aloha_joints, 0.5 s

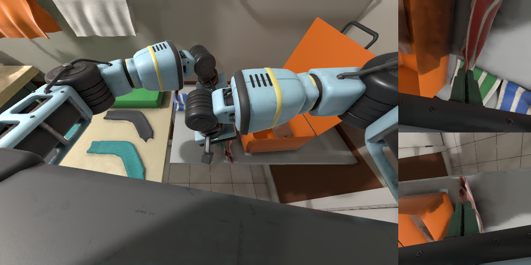R joints 120 6 -104 106 86 -99 -92, 405 -39 890, 13 -37 -92, -17 90 -39, 2. L joints 108 16 -88 74 84 -64 -111, 618 -5 889, 20 -35 -91, -16 91 -39, 2. Torso joints 409. Base. Head 9 57. Camera 181 11 1301, 53 9 -84, 16 -99 0
[1.891, 0.273, -1.534, 1.284, 1.460, -1.114, -1.929, 0.02, 2.092, 0.112, -1.809, 1.852, 1.495, -1.733, -1.603, 0.02, 0.409, 0.000, 0.000, 0.000, 0.160, 0.999]

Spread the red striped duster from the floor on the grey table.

[1.854, 0.374, -1.515, 1.369, 1.459, -1.062, -1.951, 0.00, 2.124, -0.020, -1.872, 1.754, 1.550, -1.714, -1.583, 0.00, 0.409, 0.000, 0.000, 0.000, 0.160, 0.998]
